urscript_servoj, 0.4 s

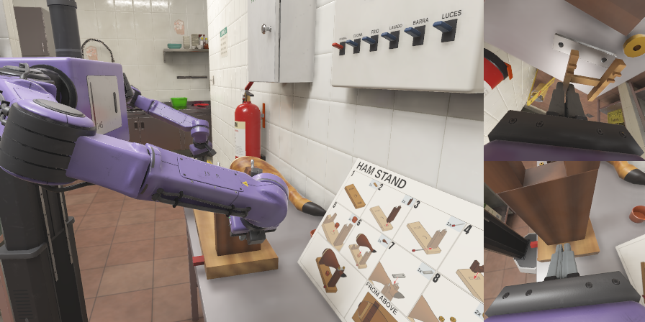R joints 78 59 78 87 117 73 -116, 488 -201 122, -15 72 -67, 98 20 0, 3. L joints 109 106 44 112 19 90 -67, 315 598 72, -3 47 -88, -88 -44 -20, 9. Torso joints 824. Base. Camera 468 -873 469, 2 97 -25, 100 -3 -1
servoj([1.3550, 1.0259, 1.3578, 1.5153, 2.0477, 1.2702, -2.0319]) # right
rq_move(247) # right
servoj([1.8953, 1.8552, 0.7671, 1.9495, 0.3341, 1.5730, -1.1749]) # left
rq_move(232) # left
set_torso([0.824])
set_base([0.000, 0.000, 0.0000])

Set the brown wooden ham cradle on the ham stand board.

servoj([1.3553, 1.0279, 1.3578, 1.5174, 2.0476, 1.2700, -2.0323]) # right
rq_move(238) # right
servoj([1.9139, 1.6267, 0.6398, 1.6000, 0.6971, 1.4288, -1.3415]) # left
rq_move(239) # left
set_base([0.000, 0.000, -0.0001])
